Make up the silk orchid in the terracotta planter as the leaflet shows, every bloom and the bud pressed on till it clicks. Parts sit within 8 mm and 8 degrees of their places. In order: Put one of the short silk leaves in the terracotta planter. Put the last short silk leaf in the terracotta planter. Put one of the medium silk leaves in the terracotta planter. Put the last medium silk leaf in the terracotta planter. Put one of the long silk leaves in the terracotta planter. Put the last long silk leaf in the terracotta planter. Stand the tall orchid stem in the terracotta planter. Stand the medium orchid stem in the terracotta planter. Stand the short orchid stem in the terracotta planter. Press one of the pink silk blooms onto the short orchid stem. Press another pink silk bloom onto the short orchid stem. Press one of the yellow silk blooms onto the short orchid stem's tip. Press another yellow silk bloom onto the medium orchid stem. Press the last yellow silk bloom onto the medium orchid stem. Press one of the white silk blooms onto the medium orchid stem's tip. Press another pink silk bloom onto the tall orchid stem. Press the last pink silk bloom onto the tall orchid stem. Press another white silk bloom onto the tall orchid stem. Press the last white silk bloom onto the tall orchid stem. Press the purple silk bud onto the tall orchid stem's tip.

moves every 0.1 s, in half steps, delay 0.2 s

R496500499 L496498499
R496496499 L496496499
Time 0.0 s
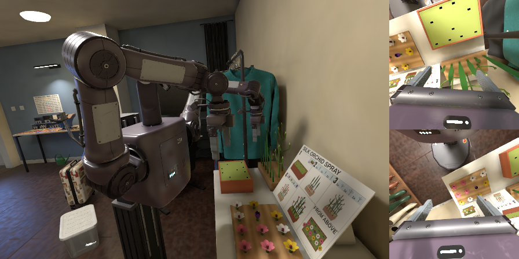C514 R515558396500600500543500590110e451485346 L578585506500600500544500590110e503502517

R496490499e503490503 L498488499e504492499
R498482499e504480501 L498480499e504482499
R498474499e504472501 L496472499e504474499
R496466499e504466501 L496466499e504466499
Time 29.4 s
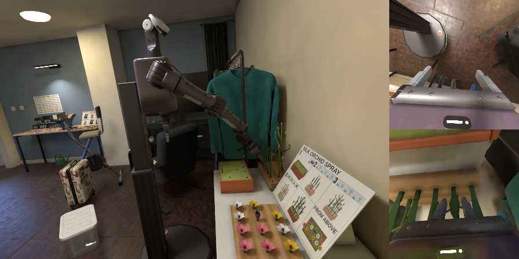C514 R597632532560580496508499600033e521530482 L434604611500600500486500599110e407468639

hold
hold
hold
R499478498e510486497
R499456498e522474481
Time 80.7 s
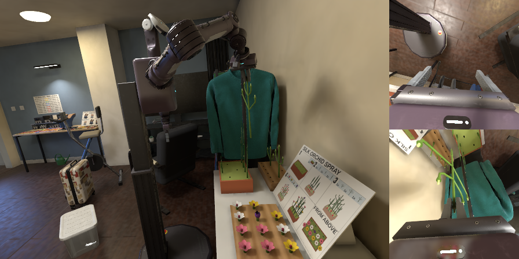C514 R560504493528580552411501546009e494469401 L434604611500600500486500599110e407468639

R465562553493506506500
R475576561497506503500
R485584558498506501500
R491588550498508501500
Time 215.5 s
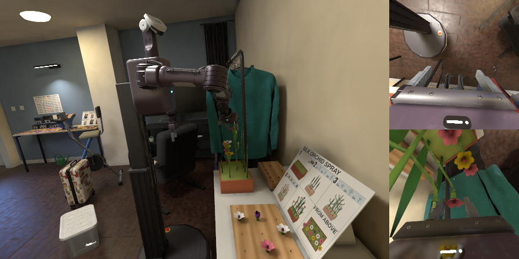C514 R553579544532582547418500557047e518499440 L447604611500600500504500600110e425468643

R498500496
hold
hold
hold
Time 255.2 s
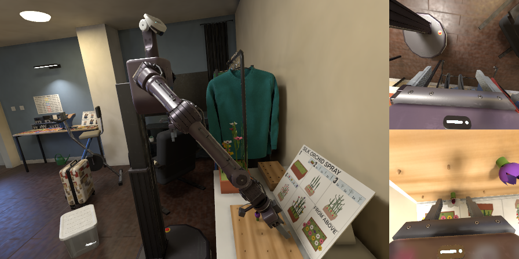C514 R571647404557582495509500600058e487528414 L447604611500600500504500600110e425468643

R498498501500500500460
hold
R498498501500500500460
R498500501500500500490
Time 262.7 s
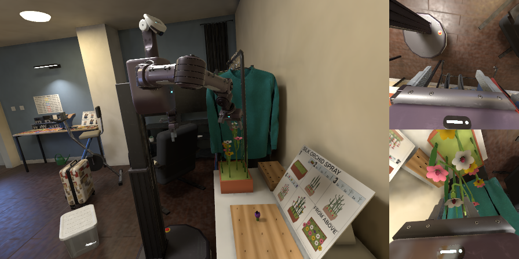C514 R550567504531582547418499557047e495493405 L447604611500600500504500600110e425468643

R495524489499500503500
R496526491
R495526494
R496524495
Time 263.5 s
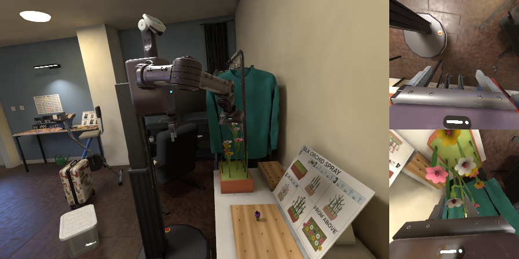C514 R550568502530582549418496557047e494493405 L447604611500600500504500600110e425468643

R495488503e505486502
Le503502501
hold
hold
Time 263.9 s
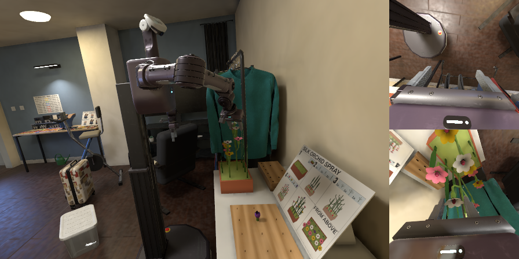C514 R550567503529583548418496557047e495491405 L448604611500600500504500600110e425468643

hold
hold
hold
hold
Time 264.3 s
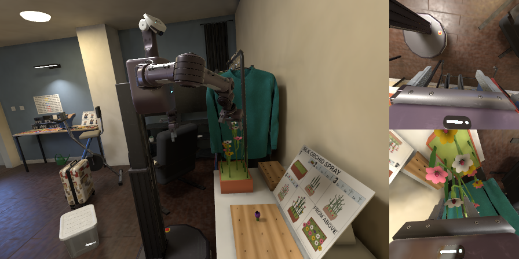C514 R549567503529583548418496557047e495491405 L448604611500600500504500600110e425468643

R499502498
R499506498
R499506498
R498504496500500500510
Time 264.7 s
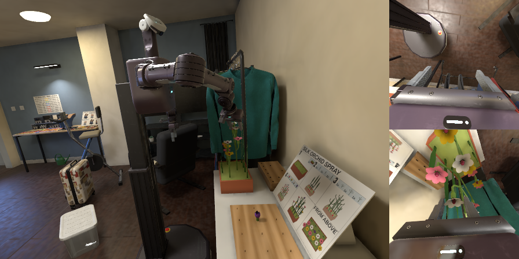C514 R549568503529583548418496557047e495491405 L447604611500600500504500600110e425468643

R498500496500500500508
R497500499499500498500
hold
hold
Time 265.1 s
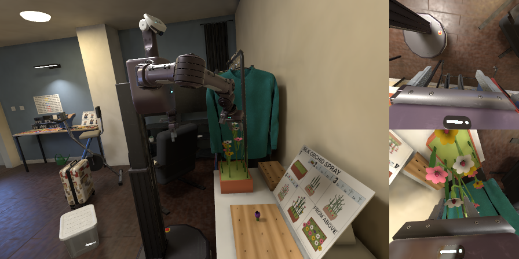C514 R550568503529583548418496557057e495491405 L447604611500600500504500600110e425468643

hold
hold
hold
R489482487
R483464475
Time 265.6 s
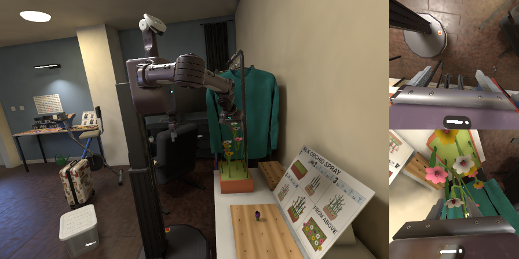C514 R550568503529583548418496557055e495491405 L447604611500600500504500600110e425468643

R481462460500504500500
R481474447500508500500
R487498426500516500500
R492526410500524500485
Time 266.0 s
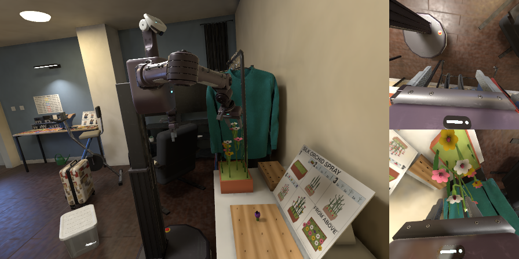C514 R546561495531583547420496559055e487489399 L447604611500600500504500600110e425468643

R496548404497526499500
R500560404497528499500
R503568410497530499500
R501572415496530497500
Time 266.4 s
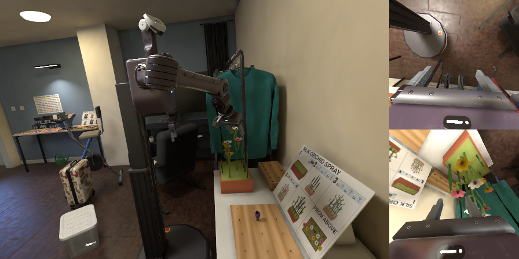C514 R546571474539583539433497574052e471492392 L447604611500600500504500600110e425468643

R500578422498530496500
R500582427498532496500
R498588432499534498500
R498590436499534498500e514518506
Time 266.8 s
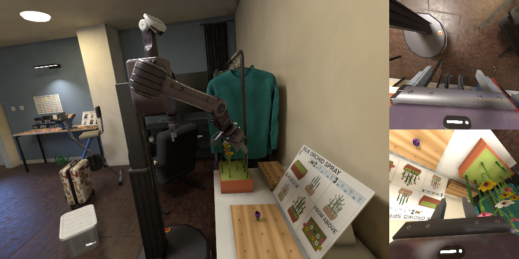C514 R546588456549583527452500588040e464495391 L447604611500600500504500600110e425468643

R498592441501534497500
R500592440501534497500
R496594442499532498500
R497592444499532498500
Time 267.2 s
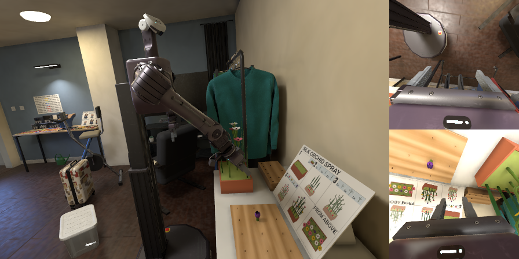C514 R546609442555583513477500597040e468501392 L448604611500600500504500600110e425468643

R498590445502532499500
R499584447501530497500e533546526
R500570458499524498500
R503554470500518500500
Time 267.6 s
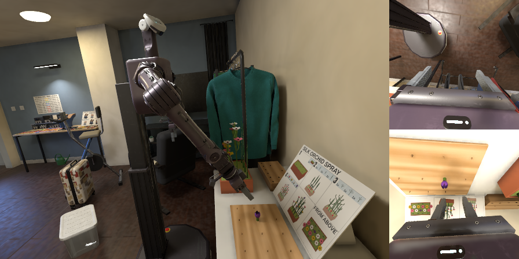C514 R546630430557582500501500600040e474511397 L447604611500600500504500600110e425468643

R506536484500510500500
R509520496500504500500
R504508500
R500502500
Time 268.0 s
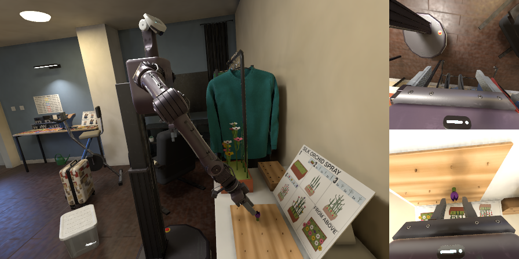C514 R548639425557582495509500600040e478517401 L447604611500600500504500600110e425468643

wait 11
R498498501
hold
hold
hold
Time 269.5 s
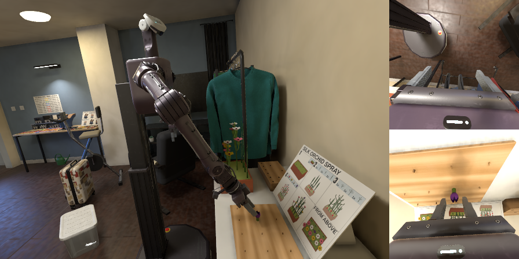C514 R548639426557582495510500600040e478517401 L447604611500600500504500600110e425468643

hold
hold
R498500501
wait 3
R506508499
R513518498
R515524499
R515526499
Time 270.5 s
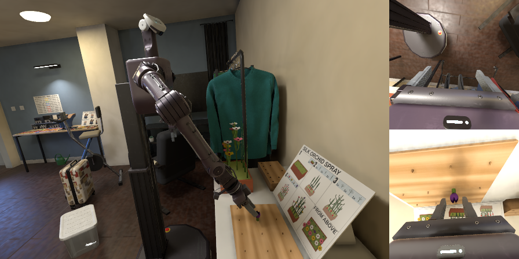C514 R550641425557582495510500600040e479519403 L447604611500600500504500600110e425468643

R515520499
R509512500
R502506499
hold
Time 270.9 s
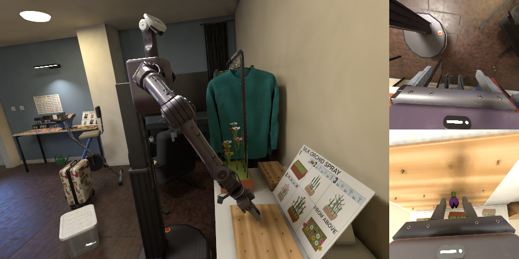C514 R553646425557582495509500600040e482523407 L448604611500600500504500600110e425468643

hold
R498498501499500498460
hold
hold
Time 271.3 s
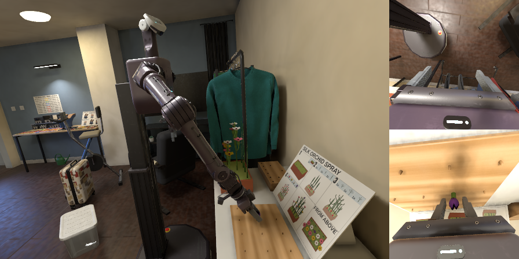C514 R553646425557582495510500600040e482523407 L447604611500600500504500600110e425468643

hold
hold
hold
hold
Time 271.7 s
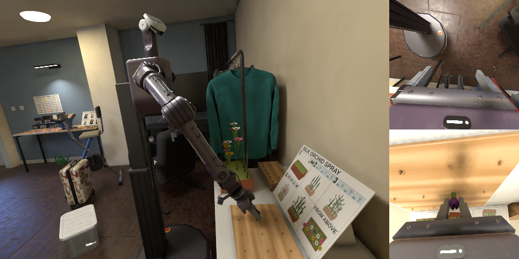C514 R553646425557582494509500600022e482523407 L447604611500600500504500600110e425468643

hold
R500484500
R499466503
R500452513500496500500e497466479
R501442529500494500500e497462479
R504426540500492500500e490460476
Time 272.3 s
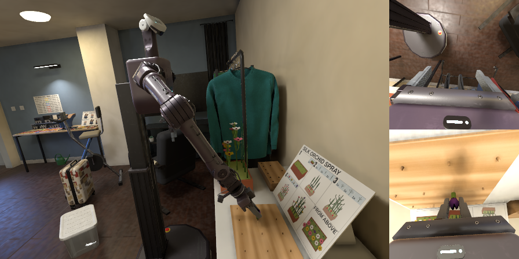C514 R553642426557582495509500600022e481519404 L448604611500600500504500600110e425468643

R506414548499490498500e488456475
R505410556501488497500
R506410557501488497500
R505410556499488498500
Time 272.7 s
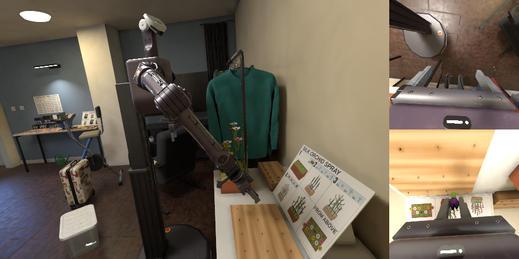C514 R554625436558581499502500600022e478509398 L447604611500600500504500600110e425468643

R505410556499488498500
R506412555502486499500e496470491
R508412554502486499500e502470495
R510408553500486500500e506474499
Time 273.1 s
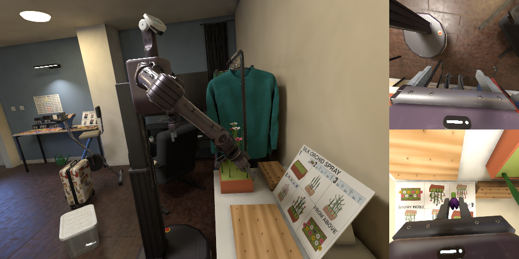C514 R556602450559580505491500600022e475502395 L447604611500600500504500600110e425468643

R511408550499486498500e509474500
R510410553501486497500
R507412556502486499500
R507414561500486500500
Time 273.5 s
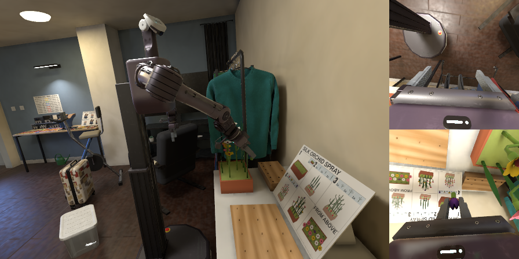C514 R558584460560580511481500598022e476497395 L447604611500600500504500600110e425468643

R506414564500486500500
R502418568500484500500
R499424572500484500500
R495432580500484500500e557474535
